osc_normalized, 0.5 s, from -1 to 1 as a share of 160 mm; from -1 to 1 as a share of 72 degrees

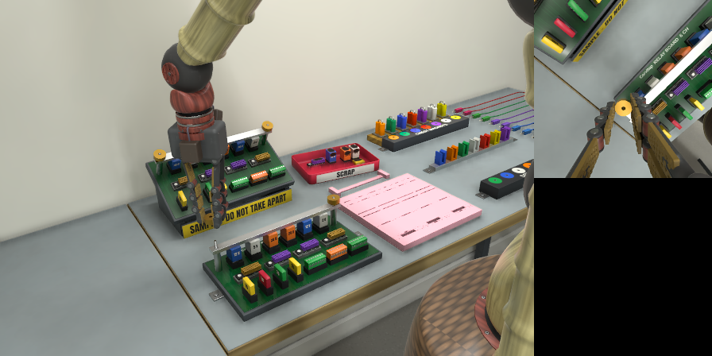R 564 217 124, -1 -1 -100, -72 -69 1, 24. Base. Camera -160 514 589, 77 -45 -46, -53 -84 -6

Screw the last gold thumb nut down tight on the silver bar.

[-0.173, 0.059, 0.021, 0.006, 0.003, 0.628, 0.79, 0.000, 0.000, 0.000]
